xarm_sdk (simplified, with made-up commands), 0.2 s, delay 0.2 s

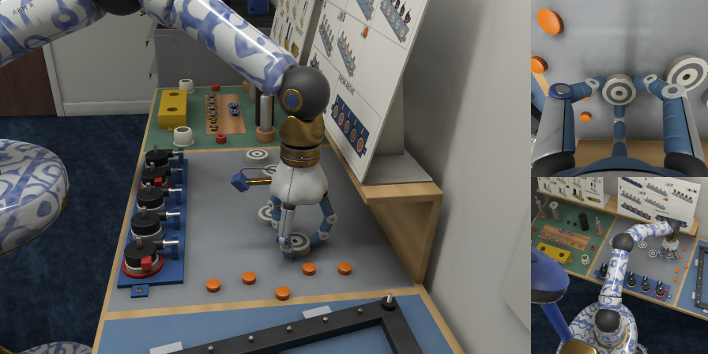R 623 -115 16, 0 -1 -100, 50 87 -1, 44, tips 0 -31 146, 26 15 146, -26 15 146. Base. Camera 490 -719 479, 12 86 -49, 99 -13 1
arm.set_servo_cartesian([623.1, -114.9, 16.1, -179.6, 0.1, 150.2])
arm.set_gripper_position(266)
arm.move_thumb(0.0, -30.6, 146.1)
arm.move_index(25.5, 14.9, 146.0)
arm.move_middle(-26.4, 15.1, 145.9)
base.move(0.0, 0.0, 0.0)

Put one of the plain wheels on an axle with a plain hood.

arm.set_servo_cartesian([611.8, -112.4, 31.1, -179.6, 0.1, 150.2])
arm.set_gripper_position(172)
arm.move_thumb(0.0, -15.3, 140.4)
arm.move_index(6.2, 3.5, 137.6)
arm.move_middle(-6.8, 3.9, 136.9)
